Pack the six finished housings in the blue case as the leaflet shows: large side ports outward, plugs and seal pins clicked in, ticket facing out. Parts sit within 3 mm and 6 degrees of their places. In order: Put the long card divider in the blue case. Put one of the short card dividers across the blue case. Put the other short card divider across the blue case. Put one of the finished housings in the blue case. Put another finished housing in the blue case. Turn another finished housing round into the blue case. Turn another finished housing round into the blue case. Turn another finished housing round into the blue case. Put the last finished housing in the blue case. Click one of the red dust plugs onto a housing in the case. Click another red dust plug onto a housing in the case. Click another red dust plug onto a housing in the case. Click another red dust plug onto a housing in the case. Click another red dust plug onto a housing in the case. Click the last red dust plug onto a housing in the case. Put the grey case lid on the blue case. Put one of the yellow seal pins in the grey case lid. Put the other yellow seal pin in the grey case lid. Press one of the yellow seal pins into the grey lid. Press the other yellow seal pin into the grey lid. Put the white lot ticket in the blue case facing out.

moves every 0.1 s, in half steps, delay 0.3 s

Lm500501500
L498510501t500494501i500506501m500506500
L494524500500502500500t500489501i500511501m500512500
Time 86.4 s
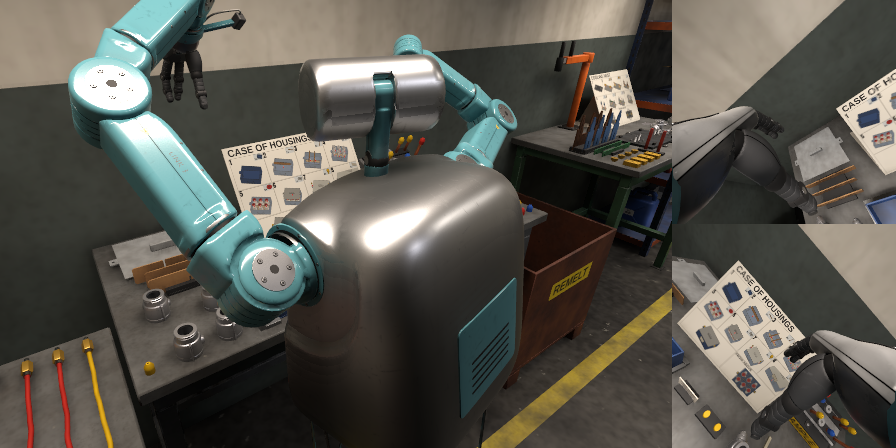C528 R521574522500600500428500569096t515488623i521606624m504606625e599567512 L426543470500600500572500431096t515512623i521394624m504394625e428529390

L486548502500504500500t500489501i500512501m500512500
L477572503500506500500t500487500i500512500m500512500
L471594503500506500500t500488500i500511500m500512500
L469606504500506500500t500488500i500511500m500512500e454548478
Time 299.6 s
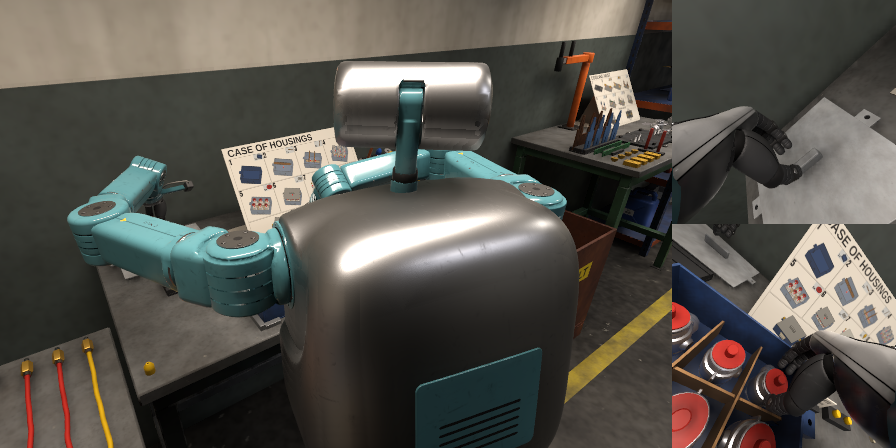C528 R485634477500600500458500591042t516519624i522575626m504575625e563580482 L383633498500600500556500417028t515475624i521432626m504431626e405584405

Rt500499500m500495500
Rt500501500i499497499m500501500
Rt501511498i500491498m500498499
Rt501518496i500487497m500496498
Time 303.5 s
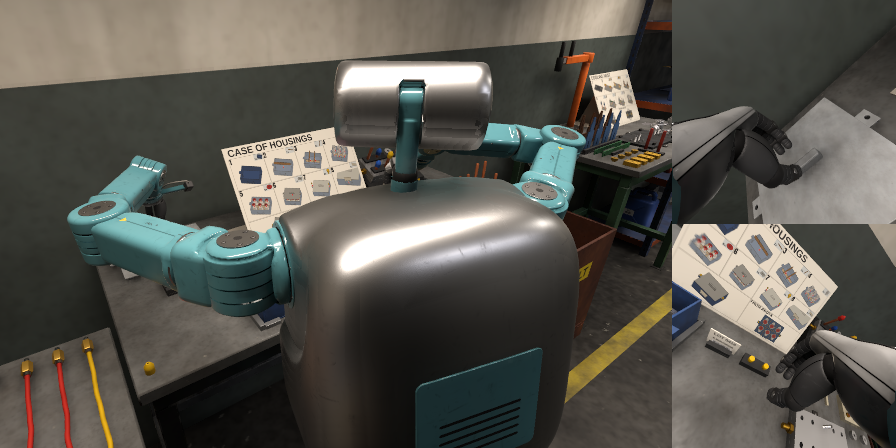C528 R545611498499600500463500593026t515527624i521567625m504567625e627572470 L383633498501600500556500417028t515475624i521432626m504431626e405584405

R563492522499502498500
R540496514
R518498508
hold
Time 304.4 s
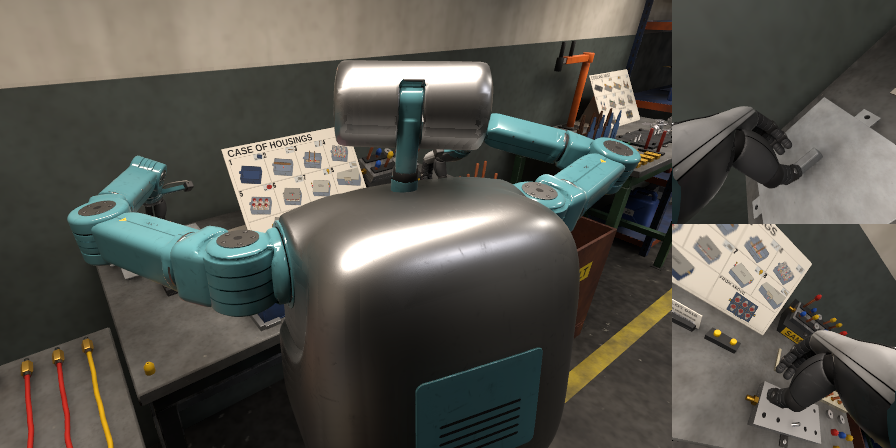C528 R565608505500600500466500594026t515527624i521567625m504567625e641575457 L383633498500600500556500417028t515475624i521432626m504431626e405584405

L500534500
L500542500t500497500i500503500m500503500
L500538500t500494500i500506500m500506500
L500528500
Lt500495500i500506500m500506500
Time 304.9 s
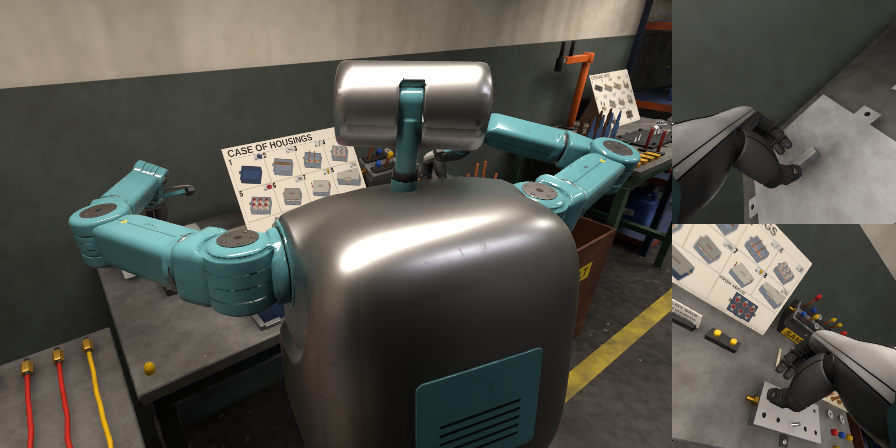C528 R565608505500600500466500594026t515527624i521567625m504567625e641575457 L383637498500600500557500418028t515475624i521432626m504431626e405586405

L502504499t500496500i500506500m500506500
Lt500496500i500506500m500506500
Lt500496500i500506500m500506500
Lt500497499i500504499m500502499
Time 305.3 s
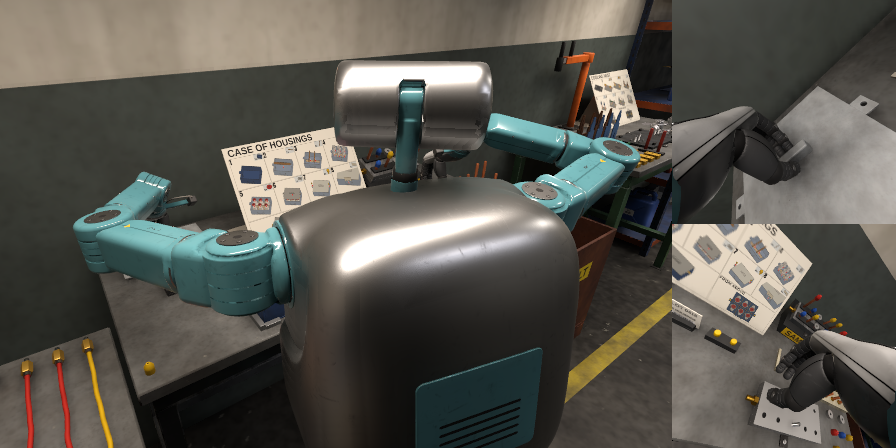C528 R565608505500600500466500594026t515527624i521567625m504567625e641575457 L383643498500600500557500418017t515469624i521438626m504437626e405589405

Lt501488495i499509496m500504497
L499502498t502479492i499513494m500506496
Lt502476490i499515493m500507496
Lt502477491
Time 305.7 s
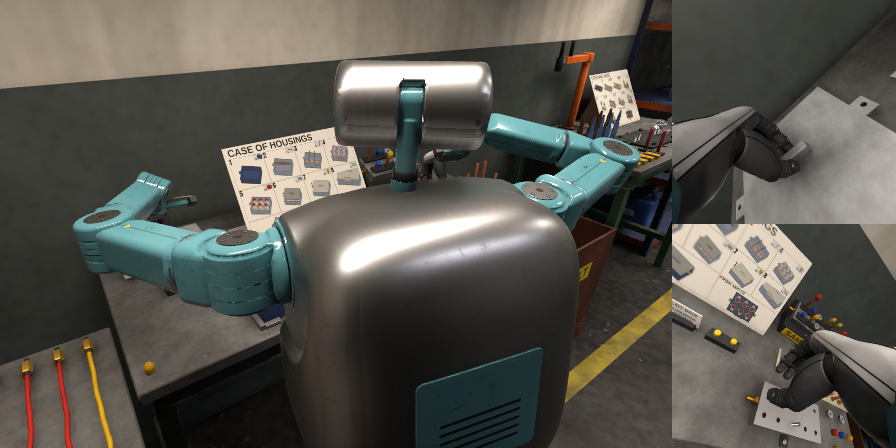C528 R565608505500600500466500594026t515527624i521567625m504567625e641575457 L383643498500600500557501418011t515468625i521442626m504442626e405588405

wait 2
L500490500
L500478500e497484503
L501458502
L501444502
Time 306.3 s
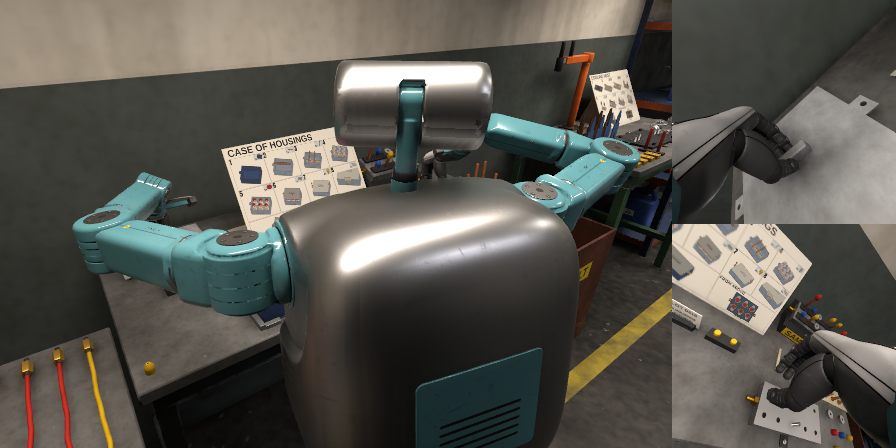C528 R565608505500600500466500594026t515527624i521567625m504567625e641575457 L383643497500600500557500418009t515466624i521443625m504442625e405589405

L500426500
L500412500
L503396497
L507390495
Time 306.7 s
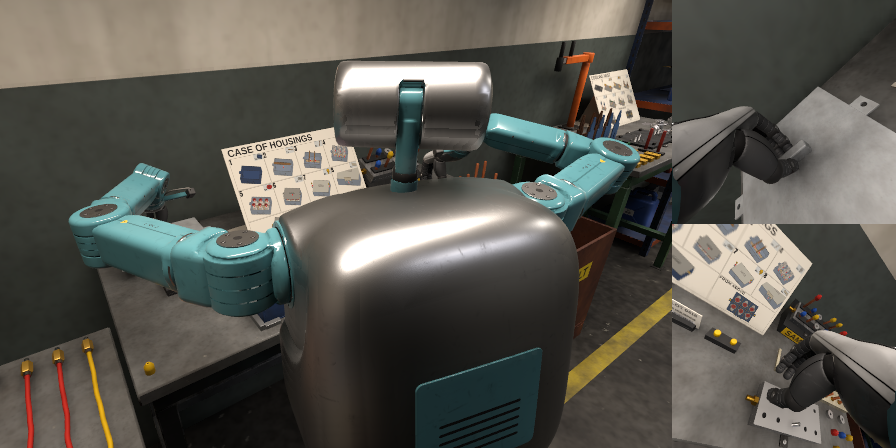C528 R565608505500600500466500594026t515527624i521567625m504567625e641575457 L383636498500600500557500418009t515466624i521443625m504442625e405585405

L511386489e501446497
L516388487500502500500
L526390479
L534394471498504501500
